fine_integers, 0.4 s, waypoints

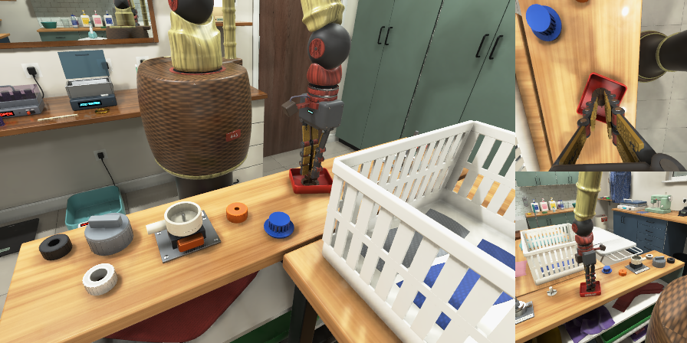R 525 -19 48, 0 0 -100, -95 30 0, 13. Camera 835 -527 391, -60 61 -52, 71 71 1
52471,-1898,4764,18620,-25282,-4,1343

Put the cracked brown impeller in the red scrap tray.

52474,-1892,4772,18618,-25283,-5,4159
